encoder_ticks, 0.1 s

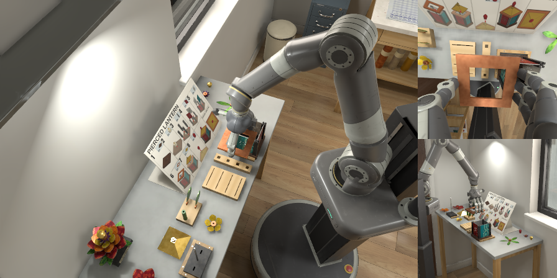R joints 50 21 4 126 -13 39 72, 352 -309 1081, 0 -1 -100, -58 -81 1, 120, tips 0 -74 176, 30 70 179, 0 70 178, -30 70 179. Torso joints 929. Base. Camera 589 357 2154, -10 -54 -84, -97 22 -3
2615,2284,2091,3478,1899,2490,2864,120,0,-74,176,30,70,179,0,70,178,-30,70,179,929,0,0,2048

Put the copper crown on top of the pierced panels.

2672,2310,2072,3454,1902,2488,2793,106,0,-55,178,30,60,180,0,60,179,-30,60,180,929,0,0,2048
